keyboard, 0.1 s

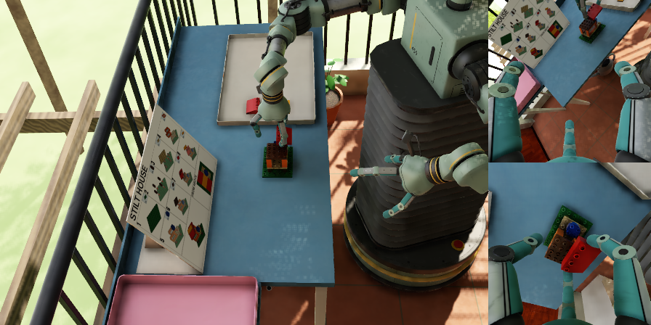R -10 1207 1153, 2 100 0, 100 -2 -8, 75, tips 0 -54 147, 37 17 149, -37 18 148. L 232 1054 821, -68 64 36, 49 2 87, 142, tips 0 82 147, 71 -41 147, -71 -41 147. Base. Camera 1332, -7 76 65, 100 9 0

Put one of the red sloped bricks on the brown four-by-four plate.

R> f6 s3 x15
